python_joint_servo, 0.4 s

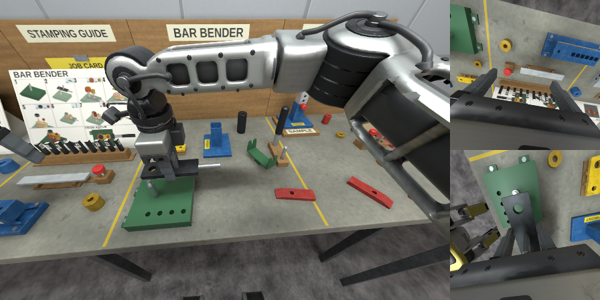R joints 106 -5 -95 83 -74 86 -5, 370 110 139, 1 0 -100, 100 4 1, 44. L joints 126 89 -103 111 -85 101 -158, 363 433 195, 18 0 -98, 0 100 0, 110. Torso joints 392. Base. Head -3 42. Camera 124 -4 411, 74 -4 -67, -5 -100 0
right.servo_j([1.843, -0.091, -1.654, 1.447, -1.294, 1.503, -0.095])
right.gripper.move(0.044)
left.servo_j([2.191, 1.557, -1.797, 1.933, -1.488, 1.769, -2.761])
left.gripper.move(0.110)
torso.move(0.392)
base.move(0.000, 0.000, 0.000)
head.move(-0.053, 0.733)

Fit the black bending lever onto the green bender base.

right.servo_j([1.826, -0.161, -1.661, 1.389, -1.303, 1.492, -0.089])
right.gripper.move(0.034)
left.servo_j([2.192, 1.558, -1.797, 1.935, -1.488, 1.769, -2.760])
